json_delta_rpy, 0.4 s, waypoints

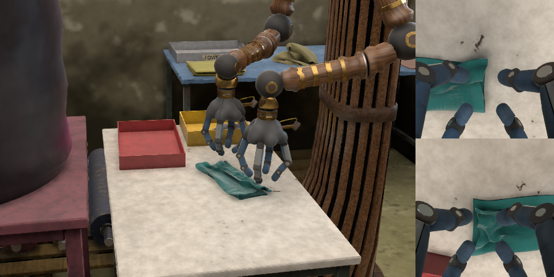R 376 148 75, 0 1 -100, 41 91 1, 53, tips 0 -37 178, 35 0 177, 0 36 178, -34 0 177. L 286 375 76, 3 1 -100, -91 41 -2, 57, tips 0 38 179, 42 0 178, 0 -38 178, -38 0 178. Base. Camera 603 2006 808, -8 -93 -35, -100 9 1

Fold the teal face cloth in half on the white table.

{"right": {"position": {"x": -8.1, "y": 2.6, "z": 15.9}, "rotation": {"roll": -0.2, "pitch": 0.1, "yaw": 0.0}, "grip": 0.30, "thumb": {"thumb_x": 0.0, "thumb_y": -2.6, "thumb_z": 1.0}, "index": {"index_x": 4.5, "index_y": 0.0, "index_z": 1.5}, "middle": {"middle_x": -0.1, "middle_y": 3.7, "middle_z": 1.3}, "ring": {"ring_x": -5.1, "ring_y": 0.0, "ring_z": 1.5}}, "left": {"position": {"x": -2.4, "y": -6.6, "z": 15.3}, "rotation": {"roll": -0.6, "pitch": 2.0, "yaw": 0.0}, "grip": 0.30, "thumb": {"thumb_x": 0.0, "thumb_y": 1.3, "thumb_z": 0.1}, "index": {"index_x": -2.2, "index_y": 0.2, "index_z": 0.2}, "middle": {"middle_x": 0.0, "middle_y": -1.4, "middle_z": 0.3}, "ring": {"ring_x": -1.4, "ring_y": 0.0, "ring_z": 0.3}}, "base": {"forward": 0.1, "left": -0.1, "turn_left": 0.0}}
